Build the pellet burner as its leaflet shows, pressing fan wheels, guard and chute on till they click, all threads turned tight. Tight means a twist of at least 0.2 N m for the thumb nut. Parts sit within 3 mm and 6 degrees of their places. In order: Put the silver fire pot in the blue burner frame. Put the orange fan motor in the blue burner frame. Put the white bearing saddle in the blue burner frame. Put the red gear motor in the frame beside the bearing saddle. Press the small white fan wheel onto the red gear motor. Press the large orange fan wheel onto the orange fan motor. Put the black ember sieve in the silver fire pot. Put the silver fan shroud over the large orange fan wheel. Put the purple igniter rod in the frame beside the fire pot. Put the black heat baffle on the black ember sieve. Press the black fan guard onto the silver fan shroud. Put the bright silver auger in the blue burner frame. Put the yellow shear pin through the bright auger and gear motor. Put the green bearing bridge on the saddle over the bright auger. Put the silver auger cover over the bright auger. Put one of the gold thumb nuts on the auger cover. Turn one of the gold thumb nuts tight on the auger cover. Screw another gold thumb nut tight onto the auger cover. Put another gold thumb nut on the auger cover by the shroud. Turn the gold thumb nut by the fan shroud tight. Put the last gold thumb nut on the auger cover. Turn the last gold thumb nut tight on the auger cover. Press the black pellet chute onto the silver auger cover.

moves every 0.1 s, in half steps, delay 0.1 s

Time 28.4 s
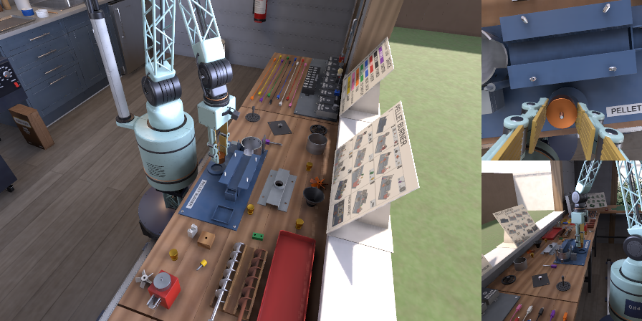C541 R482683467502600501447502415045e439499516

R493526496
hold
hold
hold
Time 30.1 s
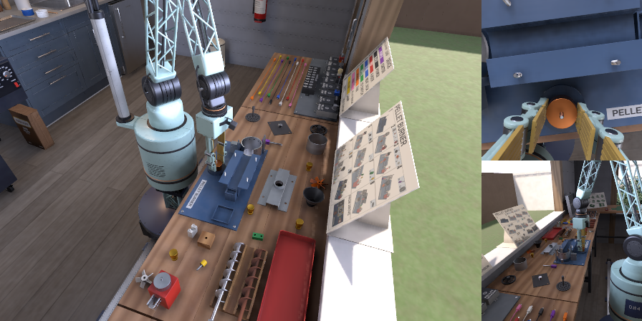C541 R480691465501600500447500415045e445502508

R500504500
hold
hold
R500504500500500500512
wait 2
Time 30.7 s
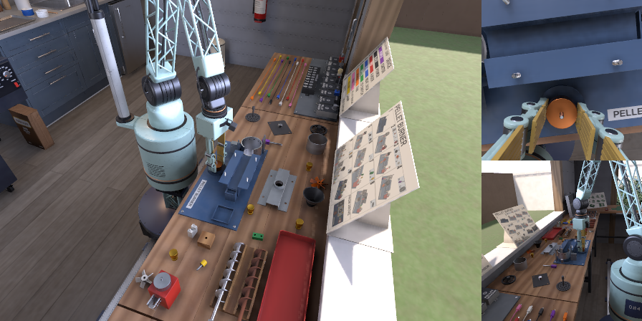C541 R480692465500600500447500415045e446502507

hold
hold
hold
R500488500
R500468500
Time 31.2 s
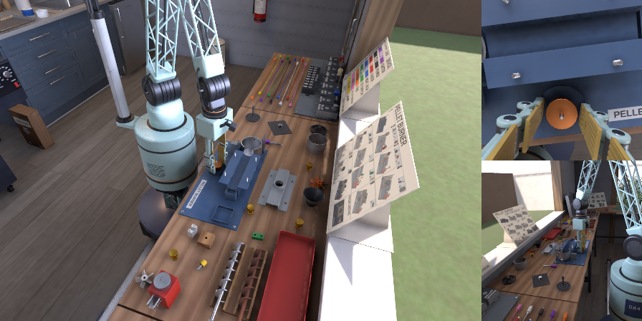C541 R480693465500600500447500415057e446503507

R497450493
R495446479
R491458456500498500500
R488476432
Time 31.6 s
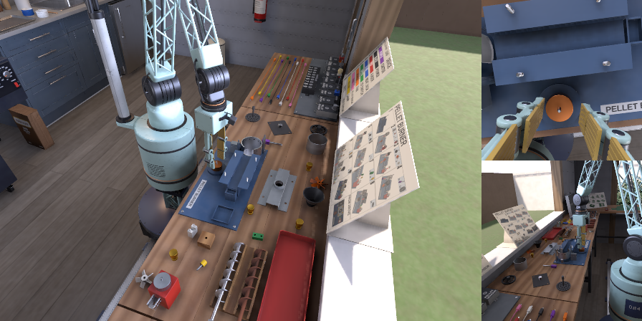C541 R479684464501600500447500415057e440500514

R483492404501496503500
R477500383501496503500
R474504371499496502500
R474506367496496502500
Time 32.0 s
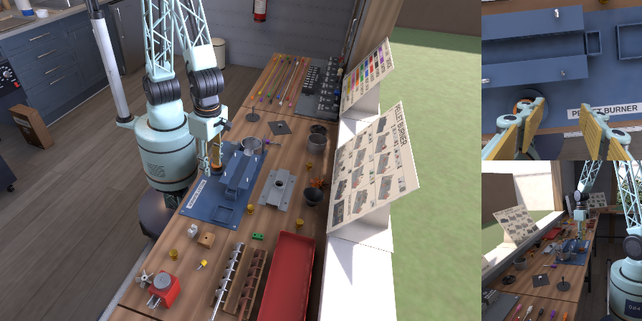C541 R476681446501600501450502414057e438501505

R474506367496494502500
R474506367
R472506370493496503500
R475506379493496503500
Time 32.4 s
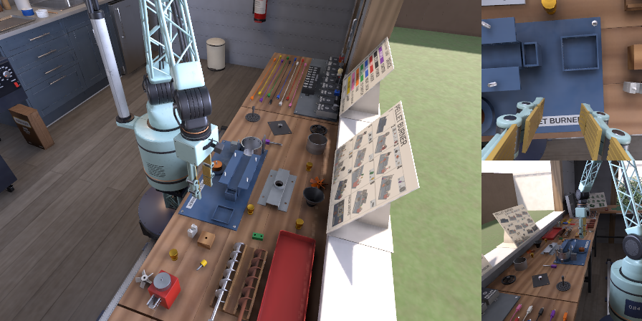C541 R470681418501600503453503412057e438508487

R478506393493496503500
R482506408494496501500
R485508432
R490510450
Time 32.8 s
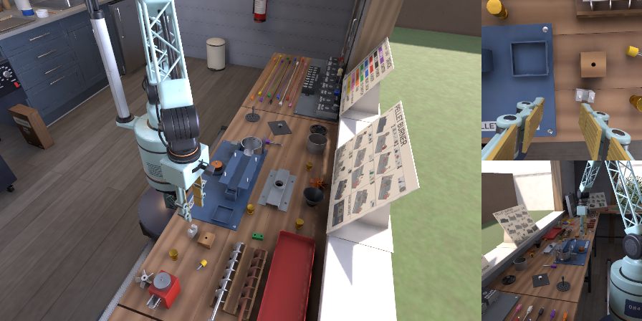C541 R465682396501600502455502411057e437514474

R495510472
R497504486
hold
hold
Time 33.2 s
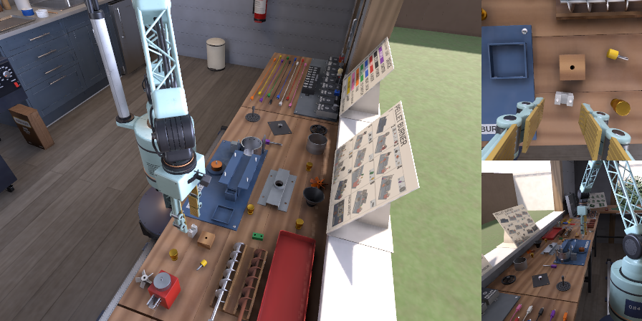C541 R464684389501600501456501410057e437517469

R501514498497498501489
R501526496
R501538496
R498538499
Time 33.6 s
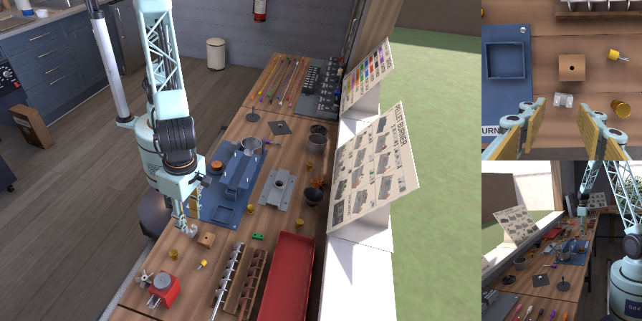C541 R464687389500600500456500410046e438518468

R500534500
R499524502
R500512500
R500504500
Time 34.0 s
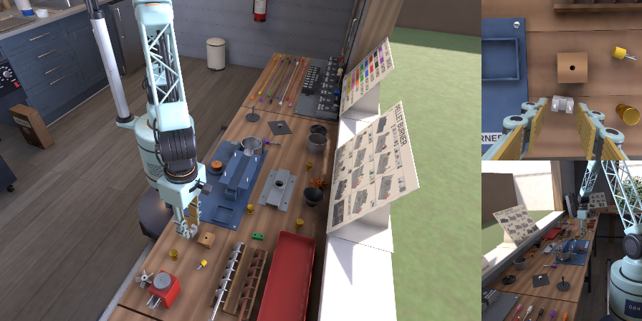C541 R464694389500600500456500410046e439521463

hold
hold
R500500500500500500460
R500500500500500500460
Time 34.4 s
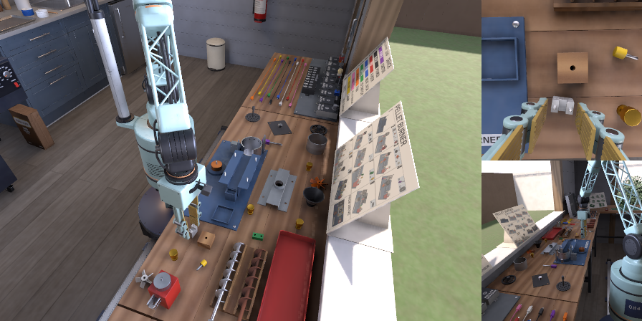C541 R464694389500600500456500410046e439521463

R500500500500500500460
R500500500500500500467
hold
hold
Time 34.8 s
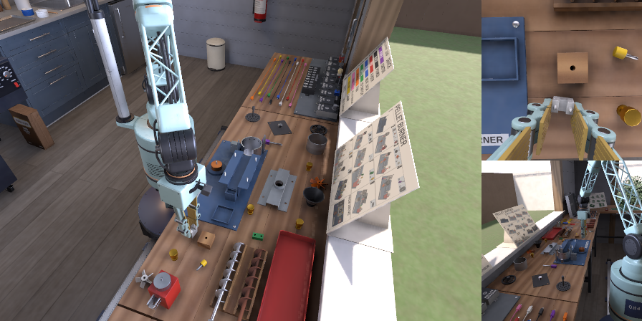C541 R464694389500600500456500410031e439521463

R500498500
R502486504500496500500
R507472507500490500500
R515468517500478500500
R524472526502464501500
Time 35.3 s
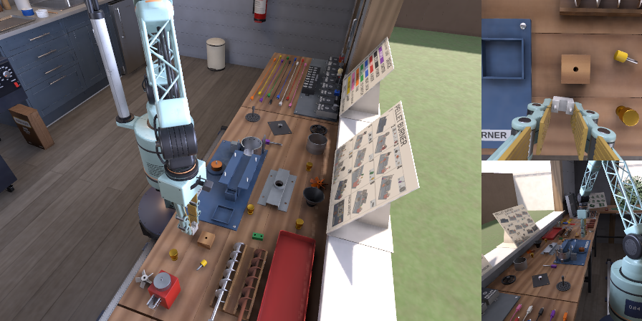C541 R465690390500600499461500408031e439519465

R535476538502448501500
R544476549502434501500
R548476557500424500500
R552476559501420498500
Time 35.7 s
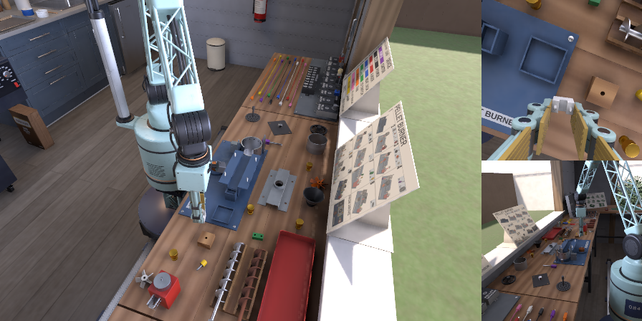C541 R472685398499600499502499400031e441515473

R552476559503418499500
R552476559503418499500
R550478558503420499500
R548480554504426498500
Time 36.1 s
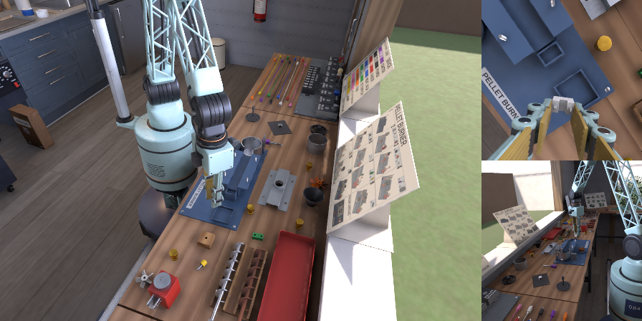C541 R483680411499600498558499419031e445511483

R542482548506434499500
R537484542504444498500
R531488536504454498500
R524494528504462498500
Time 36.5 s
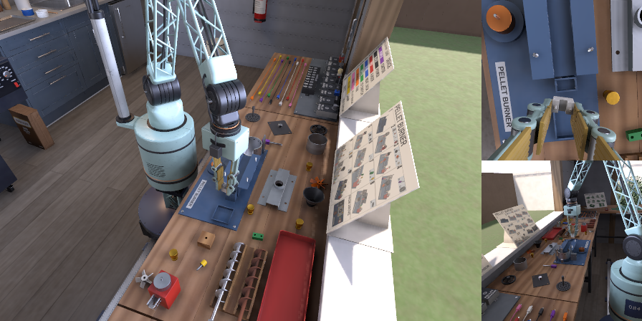C541 R492676420499600499588500453031e448508491

R517508518503472499500
R511522512501482498500
R507530507
R502528501501498498500
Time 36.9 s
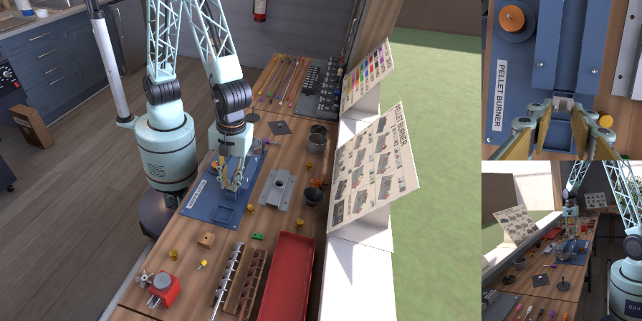C541 R495679424499600500596501470031e450508492

R500516500
hold
hold
hold
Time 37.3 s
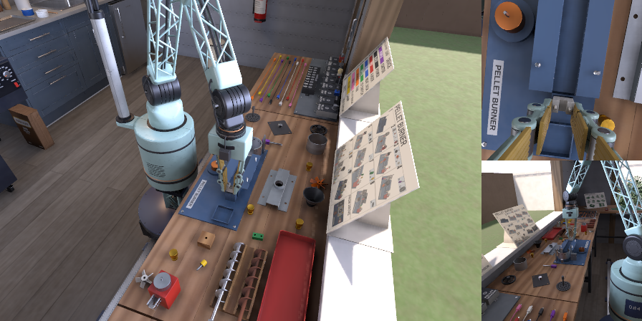C541 R496682424500600500596500470031e451510490

R500504500500498500500
R500508500
R500510500
R500508500
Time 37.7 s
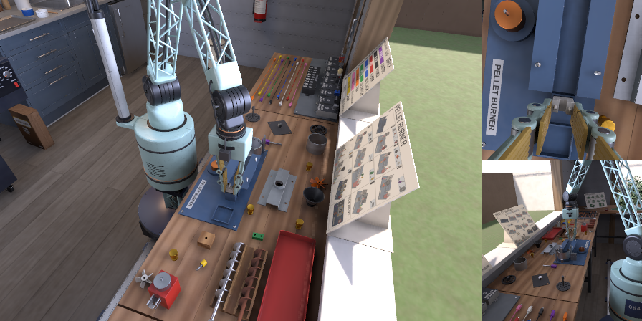C541 R496683424500600500596500471031e451510490

hold
R500502500
hold
hold
R500502500
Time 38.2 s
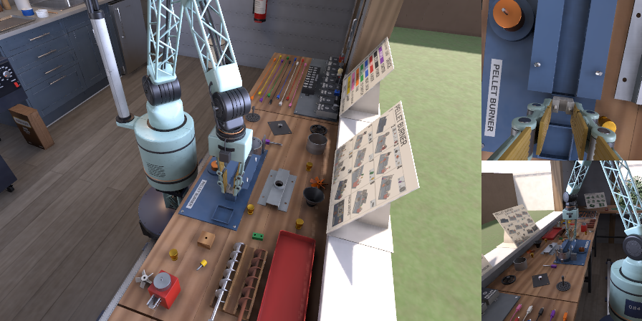C541 R496684424500600500596500471031e452510489

R500506500
R500510500
R500508500
R500504500
